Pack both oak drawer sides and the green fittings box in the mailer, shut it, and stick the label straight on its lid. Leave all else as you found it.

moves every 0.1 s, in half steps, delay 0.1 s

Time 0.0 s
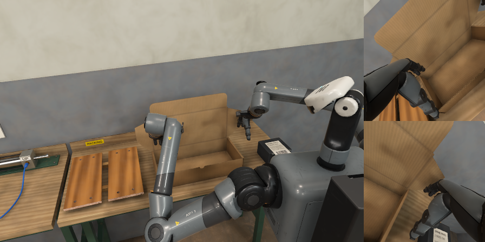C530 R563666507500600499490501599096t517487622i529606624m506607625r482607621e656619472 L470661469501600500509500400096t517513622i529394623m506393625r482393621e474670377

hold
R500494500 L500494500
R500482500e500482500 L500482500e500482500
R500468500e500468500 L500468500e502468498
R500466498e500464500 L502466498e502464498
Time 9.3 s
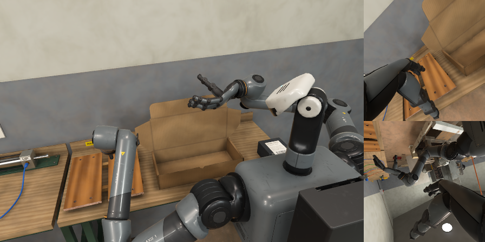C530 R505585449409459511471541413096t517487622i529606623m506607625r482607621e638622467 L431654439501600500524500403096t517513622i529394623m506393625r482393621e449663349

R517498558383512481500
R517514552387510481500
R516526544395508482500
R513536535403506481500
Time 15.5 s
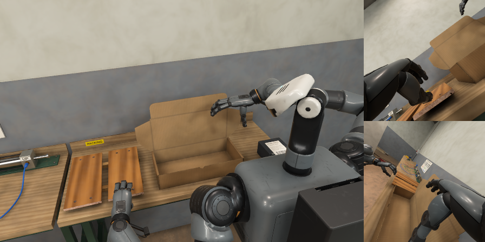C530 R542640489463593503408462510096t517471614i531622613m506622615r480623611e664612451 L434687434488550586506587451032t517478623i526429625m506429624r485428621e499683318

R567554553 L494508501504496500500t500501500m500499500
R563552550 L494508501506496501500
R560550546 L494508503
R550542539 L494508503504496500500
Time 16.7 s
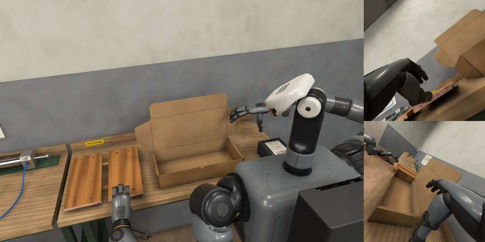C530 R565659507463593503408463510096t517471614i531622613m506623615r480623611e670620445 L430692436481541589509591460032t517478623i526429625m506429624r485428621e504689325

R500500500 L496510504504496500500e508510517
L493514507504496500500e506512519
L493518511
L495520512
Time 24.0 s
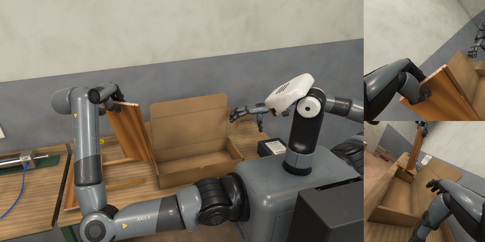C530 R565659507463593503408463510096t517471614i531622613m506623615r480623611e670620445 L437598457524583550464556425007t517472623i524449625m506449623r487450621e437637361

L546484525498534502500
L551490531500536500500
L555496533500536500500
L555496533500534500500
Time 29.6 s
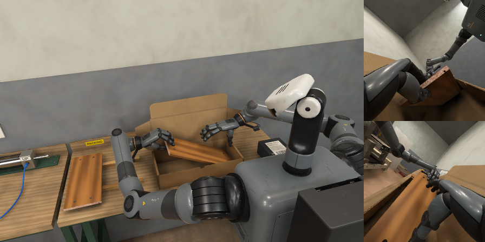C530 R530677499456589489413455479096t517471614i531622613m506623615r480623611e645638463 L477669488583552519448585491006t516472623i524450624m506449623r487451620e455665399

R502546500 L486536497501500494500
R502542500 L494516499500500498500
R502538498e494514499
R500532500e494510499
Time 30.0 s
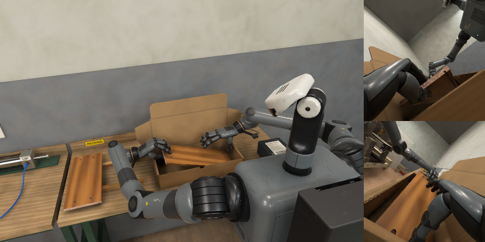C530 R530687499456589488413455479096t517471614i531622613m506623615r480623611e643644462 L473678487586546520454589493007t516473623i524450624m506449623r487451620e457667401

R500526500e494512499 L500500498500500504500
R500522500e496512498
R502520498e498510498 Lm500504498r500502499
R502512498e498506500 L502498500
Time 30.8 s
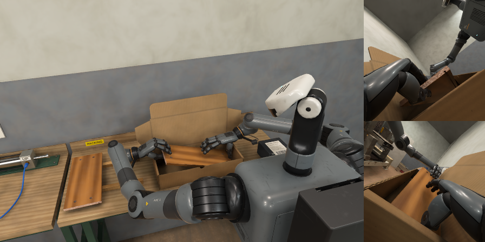C530 R530694499457589489413455478096t517470613i531622613m506623615r480623611e642646462 L473678486586547520453588493007t516472623i524450624m506449623r487451620e457667401

Rt500502501
hold
hold
L500500502
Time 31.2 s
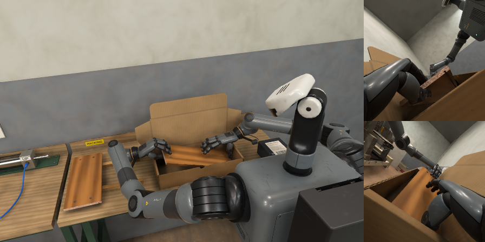C530 R530694499457590489413456478096t516470613i531622613m506623615r480623611e642646462 L473678486586547520453588493007t517472623i524450624m506449623r487451620e457666401

Rt501502501 L500500504
hold
hold
hold
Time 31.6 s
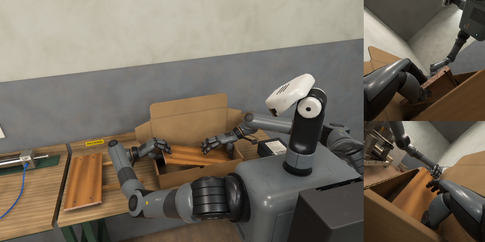C530 R530694499457590489413456478096t517470613i531622613m506623615r480623611e642646462 L473678487586547520453588493007t517472623i524449624m506449623r487451620e457666402

L498502500498498500500t502482495i499510496m500502499r500501500
R500506498 L498502498498498502500t501500500i500501500m500501500r500501500
R500508498 L494504497498498504500t500501500i500499500m500499500r500499500
L492504495496498504500t500501500i500498500m500498500r500498500
L492504495496496504500t500500499i500497500m500497500r500497500
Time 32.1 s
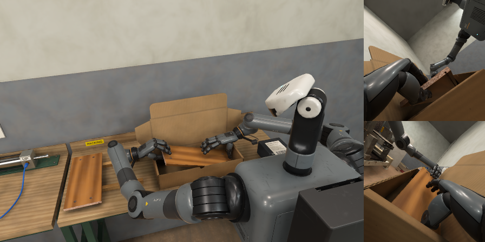C530 R530694499457590489413456478096t517470613i531622613m506623615r480623611e642646462 L472679486585548520453588491010t517476624i524449625m506449624r487450620e457666401

L494502495495496506500t500500499i500497500m500497500r500497500
R500508498t501501501 L498502498495498508500t500503499i501487500m500487500r499489500
Rt500500501 L502500500497500510500t501508500i501486500r499484501
Rt501500500 L504498500497500512500t501513500i502484500m500485501r498481501
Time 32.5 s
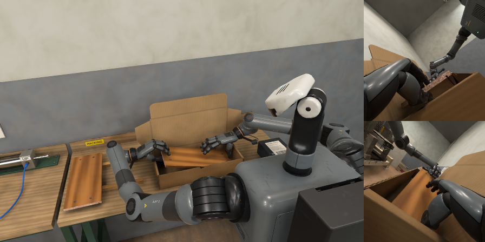C530 R530695499457590489413456478096t517470613i531622613m506623615r480623611e642646462 L471679485583551520450586487017t516479623i524446625m506446624r487447620e455667398

Rt501500500 L504498502497500512500t501517500i502479500m500484501r498482501
R498510498 L504500502497500512500t501520499i502478500m500482501r498480500
R498508500 L502500502497500512500t501521498i502479500m500479500r499484501e489490491
R500508500498500504500 L500504500497500512500t501519497i501487500m500482500r499485499
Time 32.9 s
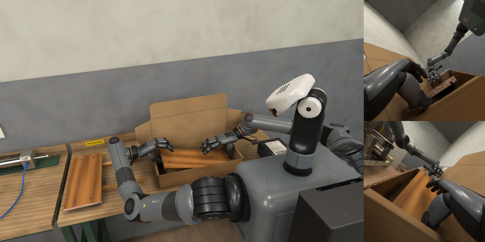C530 R530695499457590489413456478096t516469613i531622613m506623615r480623611e642646462 L472679486578559519443581486062t517499623i527419625m506422625r485421622e454666397

L498504500497498512500r499490499
L498504500497498512500
L500504500499500510500t500500499m500499500
L502504500499500510500t499497501
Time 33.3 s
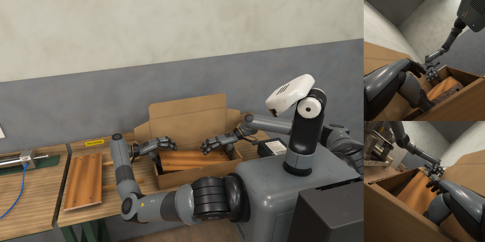C530 R530696499457590489413455479096t517469613i531622613m506623615r480623611e642647462 L473680486573565518437576484094t518516621i528406625m506405625r483406621e452665396

Rt500501501 L500506500497500510500t499496501
Rt500501501 L500506500497500508500t499495502
L502508500497500508500t499494502
Rt500501500 L504510502497500512500t499493502
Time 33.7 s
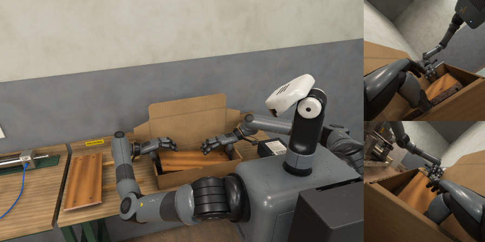C530 R530696499456589488413455479096t517470613i531622613m506623615r480623611e642647462 L473682486568571517431570482092t517514621i528406625m506405625r483405621e452664395

L504512502496500516500t500491503
L506514503496500522500t500491503
Rt500502501 L508518501496500526500t500491502
L510516503496500526500t500490502
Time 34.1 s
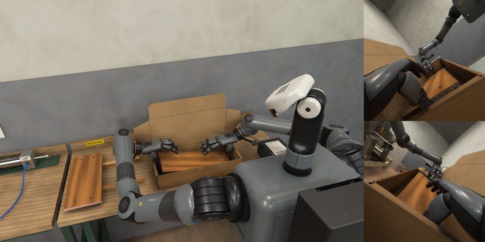C530 R530696499456589488413455479096t517468612i531622613m506623615r480623611e642648462 L473685486558580514422560480089t517511622i528406625m506405625r483405621e450662394

Rt499502501 L514516503494500524500
L512516503496500516500t500492502
R500500500 L508516503499502508500t500492502
Rt499501501 L508516501500500504500t500491502
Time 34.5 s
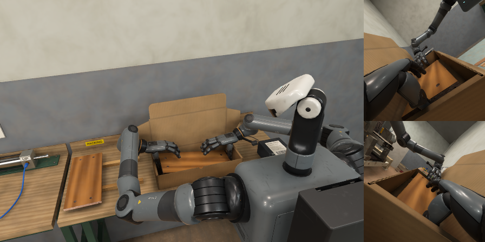C530 R530696499456589488413455479096t517468612i531622613m506623615r480623611e642648462 L474688486545589511414546478087t517508623i528406625m506405625r483405621e449661394

L508516501500500504500t500490502
R498500500 L506516501t500489502
Rt500503502 L506516501500500498500
L506520501t501489502
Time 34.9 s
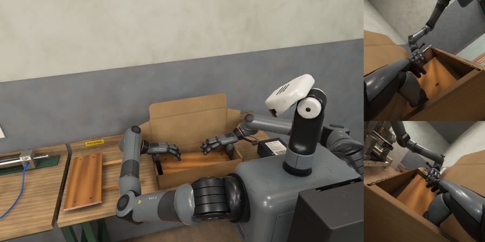C530 R530695499456589489413455479096t516467611i531622613m506623615r480623611e642647462 L474692486540591511412541478087t516508623i528406625m506405625r483405621e450661394

L504524500t501488503
L502526500498500498500t502486503e502502502
Rt501503502 L502528500498500498500
L504522502500500498500t502483504
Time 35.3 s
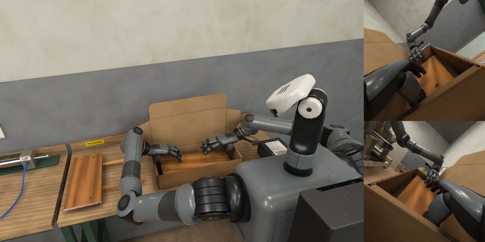C530 R530695499456589489413455479096t516467611i531622613m506623615r480623611e642647462 L475695486538592510411539478089t515511622i528406625m506405625r483405621e450661394

Rt500504503 L504522500500502500500t502483503
L504516500500502502500t502482503
L504510500500500504500t502482503
R496500498t500504502 L502508500497500506500t502482503
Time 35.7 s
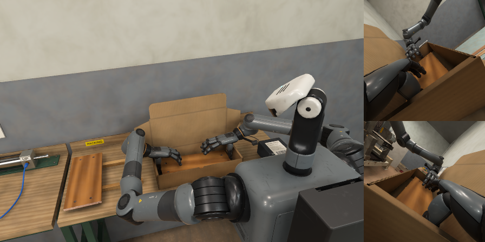C530 R530695499456589489413455479096t517468612i531622613m506623615r480623611e642647462 L475699486533594508409534478087t517509623i528406625m506405625r483405621e450661394

R496496498t500504502 L502508500497500508500
R494486497 L502508500497500510500t502484503
R494476497t500505503 L502508500497500510500
R496478500 L502508500497500510500t501489501
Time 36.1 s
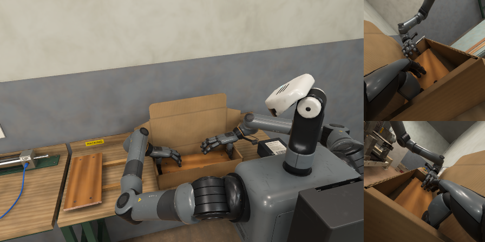C530 R530694498456589488413455479096t517469612i531622613m506623615r480623611e642647462 L474700486525597506406526477080t517502625i528406625m506405625r483405621e449660394

R498482502t500500501 L502508500497500512500t500498500
R500490500t500499500 L502506500497500510500t499502500
L500506500497500508500t499505499
Lt499507499
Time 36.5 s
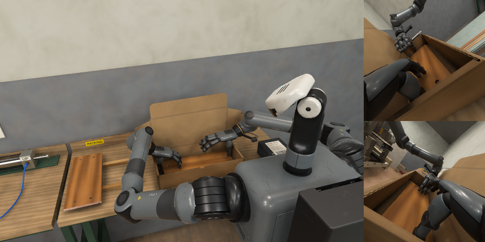C530 R529690498456589488414454479096t517472615i531622613m506623615r480623611e643645462 L474701486516599504404517476073t518494626i528406625m506405625r483405621e449659394

Lt499508498
Lt499508498
Lt499508498
R500498500 L500500498t500502499i500502500m500502500r500503500
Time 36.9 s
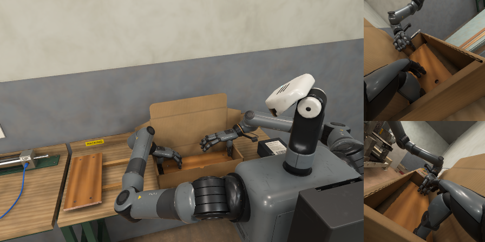C530 R529690498456589488414454479096t516471614i531622613m506623615r480623611e643645462 L474701486514599503404515476080t517502624i528406625m506405625r483405621e449659395

R498490500 L500490500t500494500i499507500m500508500r501509500
R498476498 L500478500t500488500i499511500m500512500r501512500
R496458496e506474505 L500456498t500489500i499511500m500512500r501512500
R496444496e505466507 L500438496t500490500i499511500m500512500r501512500
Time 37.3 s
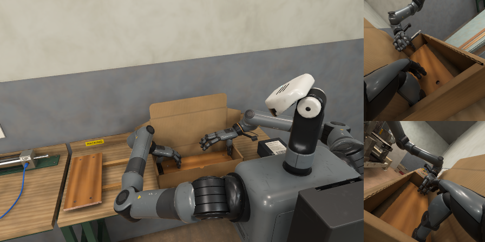C530 R529688498456589488414454479096t516471614i531622613m506623615r480623611e643644462 L474699486515599503404515476069t517498624i527413625m506412625r484413621e448658395

R496434496 L502418496t500490500i499511500m500512500r501512500
R501430494 L501408494t500490500i500505500m500505500r500505500
R516436500500504498500 L493414487502494496500t500490500i499506500m500505500r500504500
R534446505500510498500 L482426480505488492500t500499499i500504499e479474470
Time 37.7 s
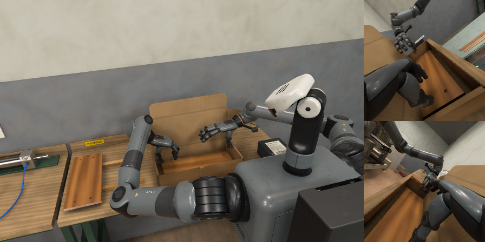C530 R529674497456589489414455479096t516471614i531622613m506623615r480623611e645637463 L474683485515599504404515476043t517485624i526425625m506426625r485427621e446653395

R557458512500516496500 L467450469507482489500t501489498i499511498m500507499
R579468516499520494500e564460466 L454470461507474487500t500497500i500501500m500501500
R591474519499524494500e571454457 L446482457510470485500t501491499i500504499m500503499
R594476521501526494500e567456450 L444484454510470483500t500501501i500496501m500498500
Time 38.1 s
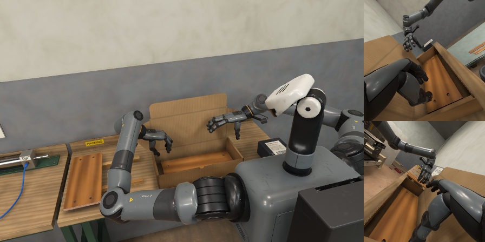C530 R540665500458591493410458489096t516471614i531622613m506623615r480623611e655630459 L467671480521597511410523464028t517476623i525433624m506431624r485428621e441649383

R590478521501524494500e557464451 L442486454510470483500
R583480518499520494500e544466456 L442486456510470483500
R563486514498516496500 L442488456510470483500
R537490510500510496500 L444488454510470483500
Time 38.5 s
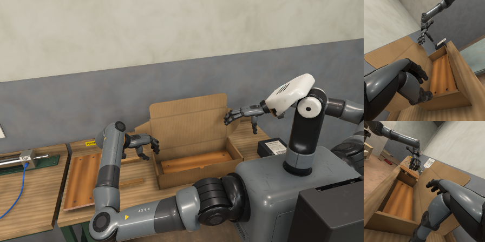C530 R560660505461592501408461505096t516471614i531622613m506623615r480623611e668621448 L454667470529593524424537447031t517477624i526429625m506429624r485428621e440649365

R518496506 L442494454512470483500
L442502452511470485500
L439510448513468489500
R500500500500502500500 L437518446515468493500
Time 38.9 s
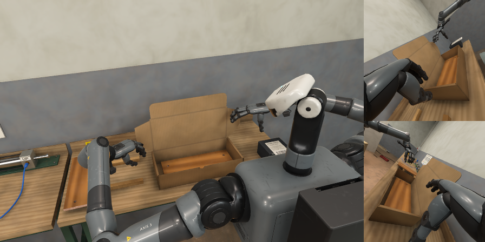C530 R565659506463593503408463509096t516471614i531622613m506623615r480623611e671619445 L443665461532587538441550436031t517477624i526429625m506429624r485428621e444654349

L435524444517470494500e542536440
R500500500500500500500 L435526444517470494500e543534446
R500500500 L435528444517468494500e547538454
L435528444517468496500e548538460
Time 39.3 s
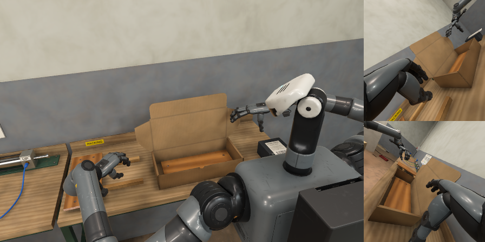C530 R565659506463593503408463510096t516471614i531622613m506623615r480623611e671619445 L429669450526580555461560431031t517477624i526429625m506429624r485428621e453663336

L437526446517470496500e547536470
L435528444517468494500e546534476
L435528444517468494500e544534482
L435528445517468494500e541532490
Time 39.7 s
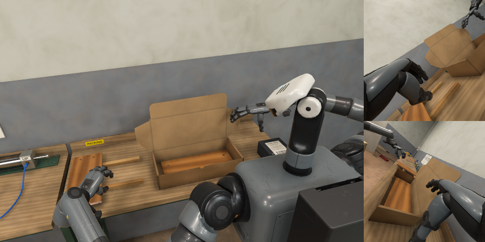C530 R565659506463593503408463510096t516471614i531622613m506623615r480623611e671619445 L414675437514571569480570432032t517477624i526429625m506429624r485428621e464671329

L439526448517470496500e537530495
L446522453515474495500
L459518464510480497500
L474510479508486499500
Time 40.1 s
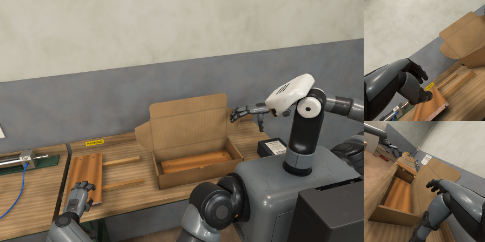C530 R565659506463593503408463510096t516471614i531622613m506623615r480623611e671619445 L399681424497560580501580440032t517477624i526429625m506429624r485428621e472677327

L487506491504492498500
hold
hold
hold
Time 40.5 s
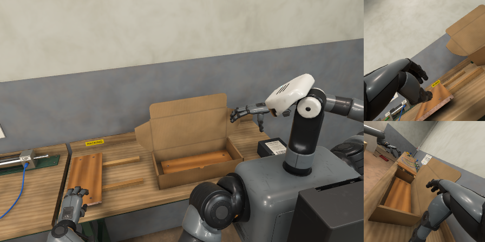C530 R565659506463593503408463510096t516471614i531622613m506623615r480623611e671619445 L395682421492557582506582443032t517477624i526429625m506429624r485428621e474679328

hold
L496506502504498500500
L489514505508494501500
L483526508514490503500
L477534514518486504500
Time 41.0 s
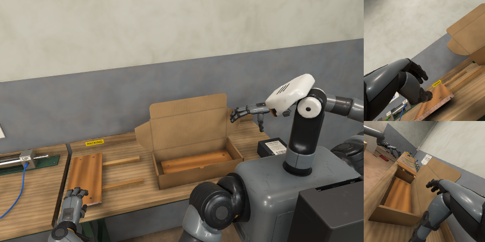C530 R565659506463593503408463510096t516471614i531622613m506623615r480623611e671619445 L394683422491556583506583445032t517477624i526429625m506429624r485428621e474681330

L474542518520484504500
L474546520520484504500
L480544518516488502500
L486536519510492501500
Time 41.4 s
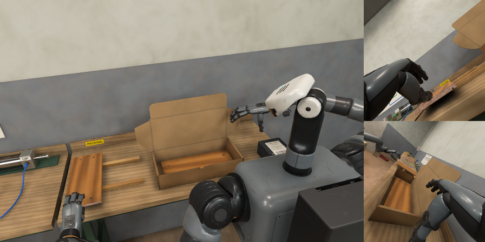C530 R565659506463593503408463510096t516471614i531622613m506623615r480623611e671619445 L388692426480542588509591459032t517477624i526429625m506429624r485428621e478689341

L491526513506496501500e496504522
L495516508
L500506504
hold
